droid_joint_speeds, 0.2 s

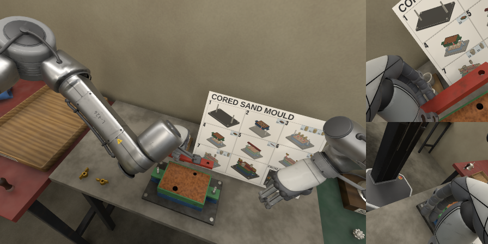R joints 71 86 -80 98 135 -81 -103, 502 -438 167, 0 0 -100, -50 87 0, 48, tips 13 19 134, 26 83 135, 7 83 135, -11 44 71. L joints 96 20 -99 113 51 -82 123, 555 -125 154, 1 0 -100, -100 -2 -1, 18, tips 16 -33 134, 25 -68 135, 6 -68 135, -11 -47 60. Torso joints 773. Base. Camera 198 -219 707, 66 17 -73, 32 -94 7

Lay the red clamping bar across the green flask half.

[0.03, 0.01, 0.01, 0.01, 0.01, -0.03, 0.02, 0.54, 0.000, 0.000, 0.000, 0.000, 0.000, 0.000, 0.000, 0.000, 0.000, 0.000, 0.000, 0.000, 0.09, -0.37, 0.06, 0.03, 0.09, -0.19, 0.25, 0.97, 0.000, -0.005, 0.000, 0.000, 0.000, 0.000, 0.000, 0.000, 0.000, 0.000, 0.000, 0.000, -0.017, 0.000, 0.000, 0.00]
